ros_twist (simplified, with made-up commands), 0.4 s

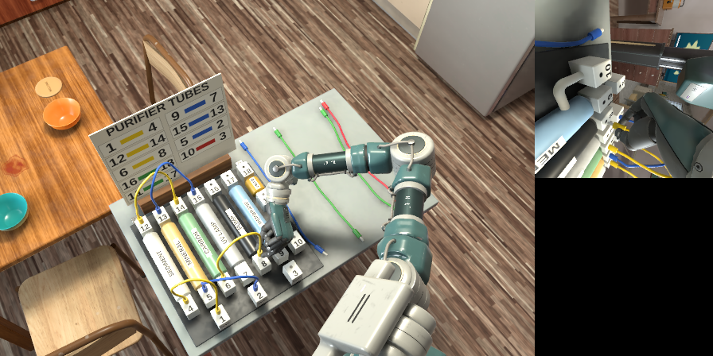R 385 -215 894, 32 73 -61, -94 31 -12, 0, tips 16 37 124, 16 59 125, 7 45 62, -10 43 56, -22 42 51. Base. Camera 132 190 2092, 25 -43 -87, -87 -49 -1

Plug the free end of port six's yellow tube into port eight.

twist: {linear: {x: 0.002, y: -0.001, z: -0.019}, angular: {x: 0.03, y: 0.08, z: 0.00}}
gripper: {position: 0.000}
thumb: {thumb_x: 0.000, thumb_y: 0.000, thumb_z: 0.000}
index: {index_x: 0.000, index_y: 0.000, index_z: 0.000}
middle: {middle_x: 0.000, middle_y: 0.000, middle_z: 0.000}
ring: {ring_x: 0.000, ring_y: 0.000, ring_z: 0.000}
little: {little_x: 0.000, little_y: 0.000, little_z: 0.000}
cmd_vel: {linear: {x: 0.000, y: 0.000}, angular: {z: 0.000}}
